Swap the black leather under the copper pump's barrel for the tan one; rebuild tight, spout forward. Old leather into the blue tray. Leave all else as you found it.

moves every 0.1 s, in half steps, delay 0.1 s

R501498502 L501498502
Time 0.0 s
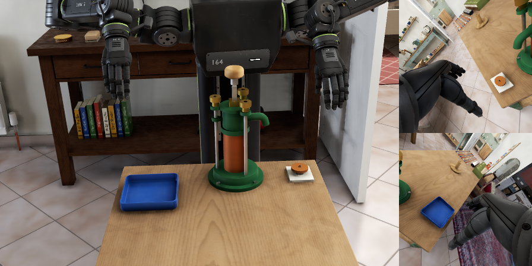C525 R454601530500600500508500400080t513490603i518589604m503590605r489590602l476588586e402571608 L572614534500600500492500600081t513510603i518411604m503410605r489410602l476412586e634558597

R501494502 L501494502
R501484502e502484499 L501484502e499486498
R500468503e500468500 L501470502e499470498
R500450503e502452499 L500452503e499454498
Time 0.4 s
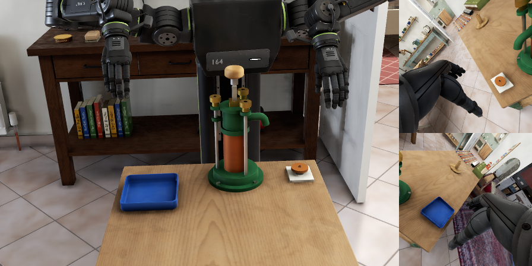C525 R454599529500600500508500400080t513490603i518589604m503590605r489590602l476588586e402569608 L572612533500600500492500600081t513510603i518411604m503410605r489410602l476412586e634556598

R501436504e502444499 L500438503e500446500
R502434503e502442496 L500434503e500444500
R501438502e500442497 L501438502e500444500
R501442502e500442497 L502440503e500444500
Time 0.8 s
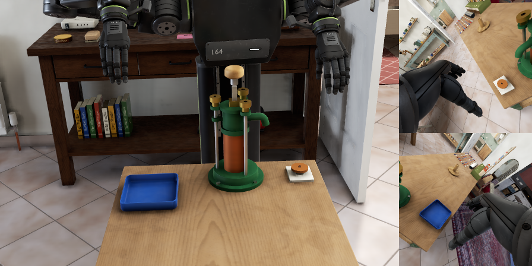C525 R454589530500600500508500400080t513490603i518589604m503590605r489590602l476588586e402560608 L572602534500600500492500600081t513510603i518411604m503410605r489410602l476412586e634547598

R501444502e502442499 L501444502e500444500
R501444502e502444499 L501444502e500446500
R501446502e502446499 L501448502e499448498
R500448503e500448500 L501450502e499450498
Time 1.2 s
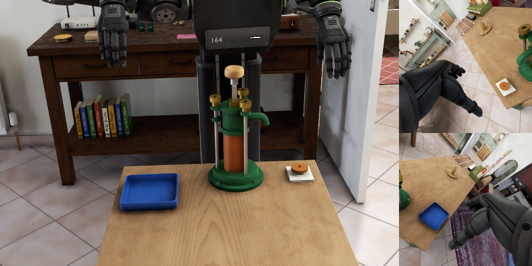C525 R454580529500600500508500400080t513490603i518589604m503590605r489590602l476588586e402551608 L572593533500600500492500600081t513510603i518411604m503410605r489410602l476412586e634538598

R501450504e500450500 L500450503e499450498
R501452504e500450500 L500452503e499452498
R502452503e500452497 L501452504e500452497
R501460502e499452498 L502460503e500452497
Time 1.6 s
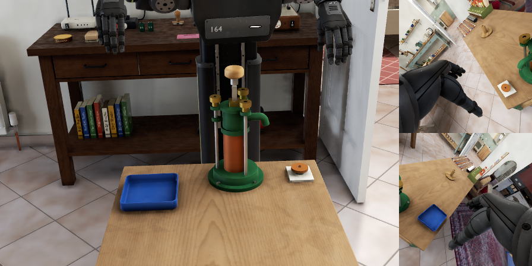C525 R454573530500600500508500400080t513490603i518589604m503590605r489590602l476588586e402545608 L572586534500600500492500600081t513510603i518411604m503410605r489410602l476412586e634532598

R501472502e499464498 L502474503e500466497
L501488502
hold
hold
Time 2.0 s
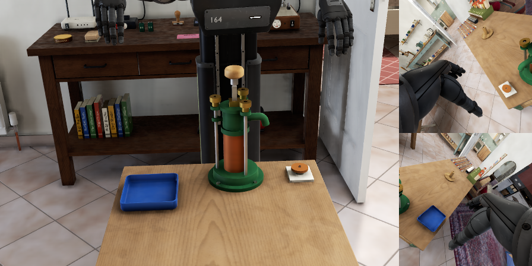C525 R454569530500600500508500400080t513490603i518589604m503590605r489590602l476588586e402539608 L572582534500600500492500600081t513510603i518411604m503410605r489410602l476412586e634526597

hold
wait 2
L497500502
L487506503500504503500e500512490
L473514501500506507500e500528480
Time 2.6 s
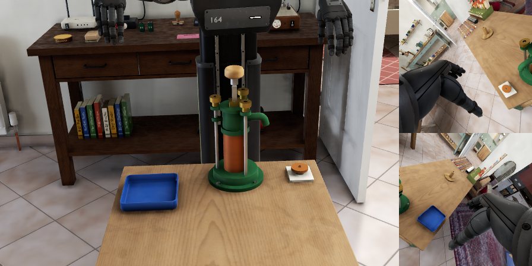C525 R454569530500600500508500400080t513490603i518589604m503590605r489590602l476588586e402539608 L572582534500600500492500600081t513510603i518411604m503410605r489410602l476412586e634526597

L458520502499510511500e501546472
L446528502498512517500e500562464
L435530504497514522500e502576463
L429532507498512527500e501592462
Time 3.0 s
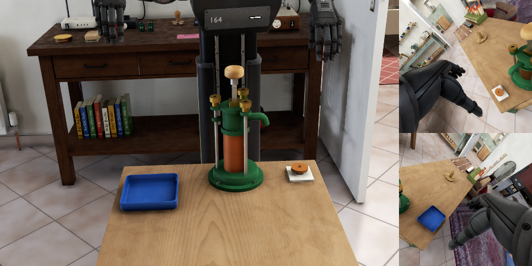C525 R454569529500600500508500400080t513490603i518589604m503590605r489590602l476588586e402539608 L565586533494600500498500600081t513510603i518411604m503410605r489410602l476412586e634531593

L429532507497510532500e503608468
L434530506498506537500e499624473
Re500500500 L442528504496502541500e501630484
L456524501497496542500e502638499
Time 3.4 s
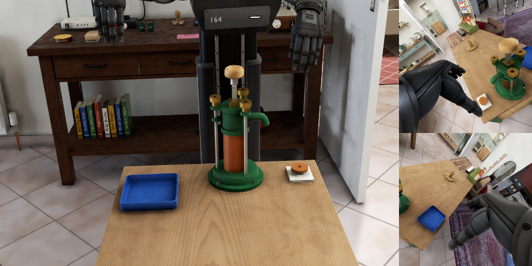C525 R454569529500600500508500400080t513490603i518589604m503590605r489590602l476588586e402539608 L551591534474596500504501600081t513510603i518411604m503410605r489410602l476412586e634553587

L470520498497490542500e501636512
L490520493497484542500e498632524
L507522490498478540500e501624537
L521524489497474535500e500614546
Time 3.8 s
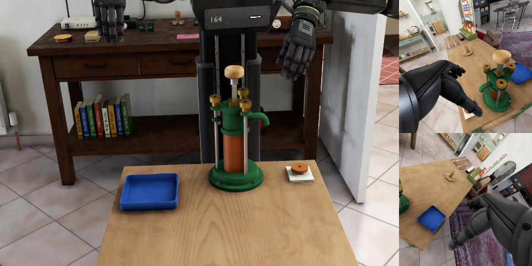C525 R454569529500600500508500400080t513490603i518589604m503590605r489590602l476588586e402538609 L547594533454589497497502600081t513510603i518411604m503410605r489410602l476412586e634569588

L534524489498474530500e499602551
L540524489498474524500e499586551
L542524493500476520500e499570548
L538520493501478514500e498554540
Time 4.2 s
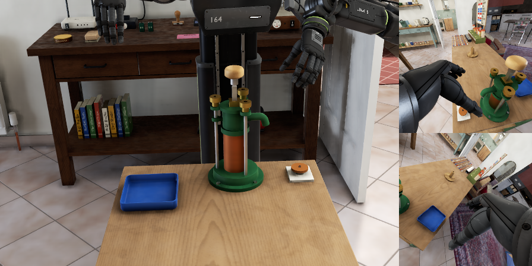C525 R454569530500600500508500400080t513490603i518589604m503590605r489590602l476588586e402538609 L551598530441580488483501598081t513510603i518411604m503410605r489410602l476412586e634587596

L530516497500484510500e498538530
L519510498501490504500
hold
L504500502500498500500
